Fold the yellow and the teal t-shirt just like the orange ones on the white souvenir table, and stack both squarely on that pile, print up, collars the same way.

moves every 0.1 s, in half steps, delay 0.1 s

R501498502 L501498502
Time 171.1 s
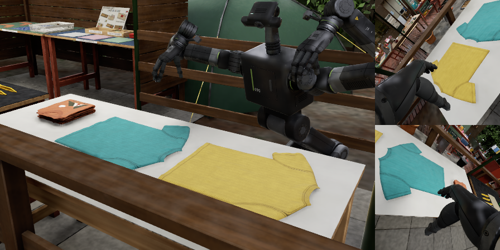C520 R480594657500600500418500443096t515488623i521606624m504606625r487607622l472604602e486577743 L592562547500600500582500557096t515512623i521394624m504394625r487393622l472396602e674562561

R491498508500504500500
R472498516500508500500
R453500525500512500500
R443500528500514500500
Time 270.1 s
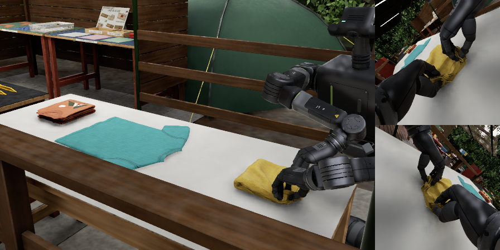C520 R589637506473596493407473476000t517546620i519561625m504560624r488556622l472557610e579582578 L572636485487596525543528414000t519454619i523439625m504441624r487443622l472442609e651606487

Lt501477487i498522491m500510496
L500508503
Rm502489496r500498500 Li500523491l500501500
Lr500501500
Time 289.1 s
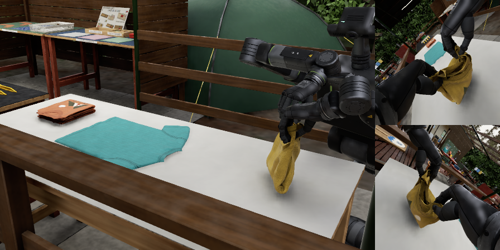C520 R579593522478596484421473446000t519547621i521561627m504558626r487551622l472553609e561555607 L571593494480596519569527433000t522452621i521436627m505451622r487451622l472448609e659594480

R489468528500478500500r500499500l500499500 L514466519501480502500
R489466530500476500500 L514466522500478500500
R489464530500476500500 L515464524500478500500
R488466532500476500500 L515464527498478501500
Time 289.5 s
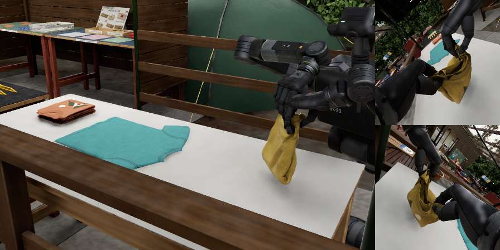C520 R577587527480596481430473435000t520547621i520560627m504558626r487551622l472553610e556555616 L574587497478596516578528443000t522452621i521436627m505451623r487451622l472448609e663592478

R486468533500474500500e482502558 L518468527500476500500
R483470533500474500500 L518470530500476500500e522482492
R485470534499474498500 L517470532500476500500
R485470534499474498500m501488495 L517468535500476500500
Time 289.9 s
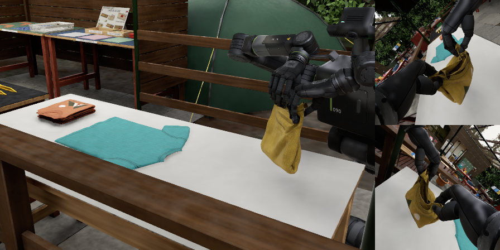C520 R574581533484596478442473423000t520547621i520560627m504558625r487551622l472552609e552555628 L577581502475596512586527457000t522452621i522436627m505451623r487451622l472448609e668590477

R483472536500474500500 L517472535500474500500
R482474534500474500500 L514474538500474500500
R483476533500476500500t500527485m500488494 L514476541500476500500
R482476534500476500500 L514474544500476500500
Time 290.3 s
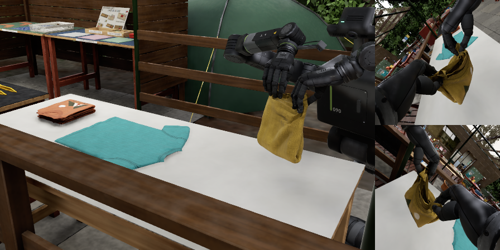C520 R571576539488596475457472414000t520547621i520560627m505557626r487551622l472552609e549558639 L580576508473596508592528472000t522452621i522436627m505451623r487451622l472448609e670585476

R485478534500478500500i499474489 L514476544500476500500
R485480532500478500500t500527484i499473488r500499500l500499500 L513480542500478500500
R485484529500480500500m501488494 L513482542500480500500
R485484526500482500500 L510484539500482500500
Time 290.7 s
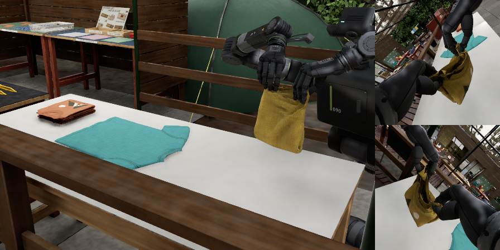C520 R568572546492596473471472408000t521547621i521561627m504557626r487550622l472552609e548562648 L583571516472596503595528488000t522452621i522436627m505451623r487451622l472448609e669580476

R487486525500484500500m501488494 L510486536500482500500
R490488522500486500500 L509488532500484500500
R496492514500490500500 L507492520
R500494506
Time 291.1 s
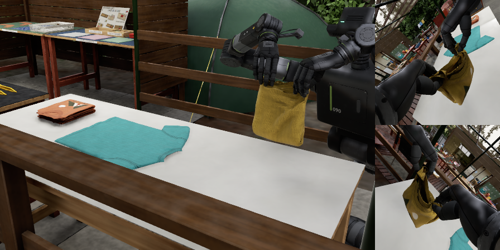C520 R565569550495596472483472406000t521547621i521561627m503556626r487550622l472551609e547565653 L584569524472596500596528500000t522452621i522436627m505451623r487451622l472448609e666575478

hold
hold
hold
hold
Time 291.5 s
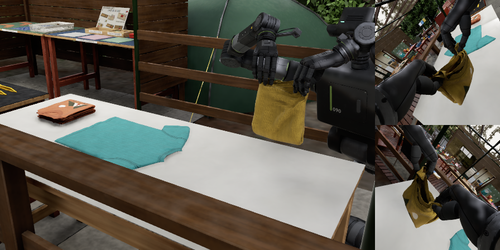C520 R565569551496596472484472405000t521547621i521561627m503556626r487550622l472551609e547566653 L584569524472596500596528501000t522452621i522436627m505451623r487451622l472448609e666575478

hold
L503496500
L504496499
hold
